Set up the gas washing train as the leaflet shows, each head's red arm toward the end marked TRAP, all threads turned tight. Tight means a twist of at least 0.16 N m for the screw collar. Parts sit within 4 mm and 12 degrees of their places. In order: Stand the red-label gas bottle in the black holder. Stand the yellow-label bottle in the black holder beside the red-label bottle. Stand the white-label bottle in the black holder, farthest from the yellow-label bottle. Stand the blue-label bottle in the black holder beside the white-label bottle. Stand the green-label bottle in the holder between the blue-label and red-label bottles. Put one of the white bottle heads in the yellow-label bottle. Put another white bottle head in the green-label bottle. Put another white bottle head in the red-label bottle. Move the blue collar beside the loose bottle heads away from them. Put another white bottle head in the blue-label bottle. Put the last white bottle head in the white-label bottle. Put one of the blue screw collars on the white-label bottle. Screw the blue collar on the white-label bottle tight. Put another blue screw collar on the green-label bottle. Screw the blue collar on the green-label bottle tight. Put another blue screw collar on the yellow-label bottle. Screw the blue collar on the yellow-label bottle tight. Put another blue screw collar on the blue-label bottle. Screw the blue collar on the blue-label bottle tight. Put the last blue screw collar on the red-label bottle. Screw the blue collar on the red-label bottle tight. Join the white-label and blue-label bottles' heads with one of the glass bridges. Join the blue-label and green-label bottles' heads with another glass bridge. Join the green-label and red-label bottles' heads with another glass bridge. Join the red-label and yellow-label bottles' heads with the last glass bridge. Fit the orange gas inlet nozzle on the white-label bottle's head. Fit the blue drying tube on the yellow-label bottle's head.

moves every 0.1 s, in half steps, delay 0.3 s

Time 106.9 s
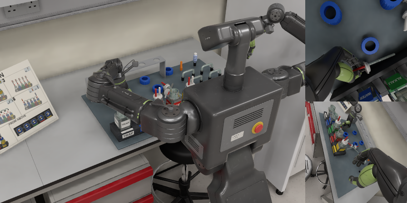C537 R592690581500600499403500524036t515522624i524572625m506573625r490540566l479539560e677677551 L474749566552560439525421443002t515465624i523446626m506449625r490460561l479460555e451681508

L451498487e496502494
L452500485e496508498
L451498487e499506502
L457500490
L465500489500500500500
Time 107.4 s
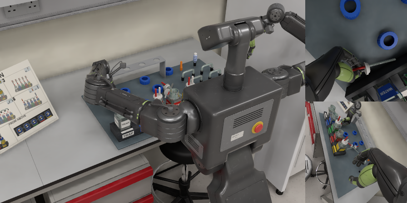C537 R592690581500600500403500524036t515522624i524572625m506573625r490540566l479539560e677677550 L460750563552560439525421443001t515464624i523446626m506449625r490459559l478460554e448682505

L480500491
hold
L499498497
hold
L498498499
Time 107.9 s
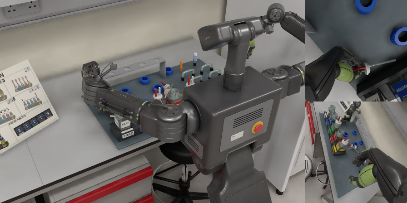C537 R592690581500600500403500524036t515522624i524572625m506573625r490540566l479539560e677677550 L451750561552560439525421444001t515464624i523446626m506449625r490458559l478460553e448683504

L490498513
L481496524
L479498528
R499498497 L479498528
L488498517
hold
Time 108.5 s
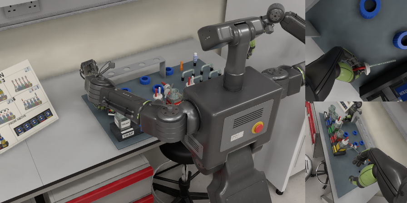C537 R592690581500600500403500524036t515522624i524572625m506573625r490540566l479539560e677677550 L448750564552560439525421444001t515464624i523446626m506449625r490458559l478460553e452685509

hold
hold
Lt502496499i499505499m500502499
hold
L501500498
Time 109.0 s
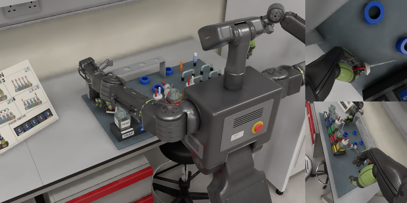C537 R592690581500600500403500524036t515522624i524572625m506573625r490540566l479539560e677677550 L446750568552560439525421444001t515464624i523446626m506449625r490458559l478460553e461689517

hold
hold
hold
Lt501497500i500503499m500501500
Lt500499500i500501500m500501500
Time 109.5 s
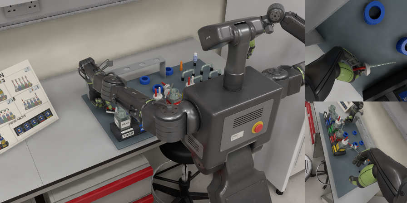C537 R592690581500600499403500524036t515522624i524572625m506573625r490540566l479539560e677677550 L446750568552560439525421444001t516464624i523446626m507450624r490458559l478460553e462689518

L502496496t500501500i500498500m500498500
Lt500503500i500496500m500496500
Lt500507500i500492500m500490500r500500501l500500501
Lt500519500i499481500m500477501r500500502l500501502
Lt500522500i499478499m500474501l500501504
Lt500514500i500482499m500483500r500500502l501501504
